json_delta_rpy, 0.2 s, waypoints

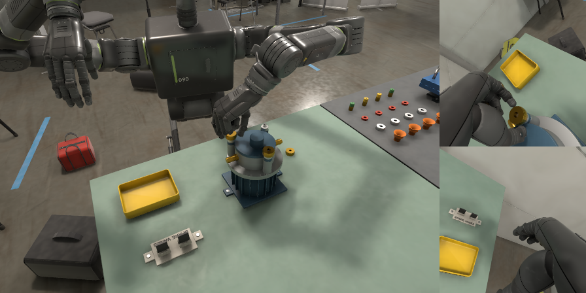R 436 -250 1129, 0 0 -100, 100 0 0, 96, tips 15 -12 123, 21 106 124, 4 106 125, -13 107 122, -28 104 102. L 481 52 979, 0 0 -100, -2 100 0, 20, tips 14 -22 125, 16 -70 125, 6 -44 69, -10 -40 61, -21 -39 55. Base. Camera 1037 -51 1417, -76 10 -65, 17 98 -5

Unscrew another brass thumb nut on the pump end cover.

{"right": {"position": {"x": -1.1, "y": 0.1, "z": 0.6}, "rotation": {"roll": 0.0, "pitch": -0.1, "yaw": 0.0}, "thumb": {"thumb_x": -0.1, "thumb_y": 0.0, "thumb_z": 0.0}}, "left": {"position": {"x": -1.3, "y": 0.4, "z": 0.6}, "rotation": {"roll": 0.3, "pitch": -0.1, "yaw": -0.1}, "thumb": {"thumb_x": 0.1, "thumb_y": 0.4, "thumb_z": 0.0}, "index": {"index_x": 0.0, "index_y": -0.7, "index_z": 0.0}, "middle": {"middle_x": 0.0, "middle_y": 0.0, "middle_z": 4.7}, "ring": {"ring_x": -0.5, "ring_y": 0.3, "ring_z": 1.3}, "little": {"little_x": 0.5, "little_y": -0.2, "little_z": 2.9}}}
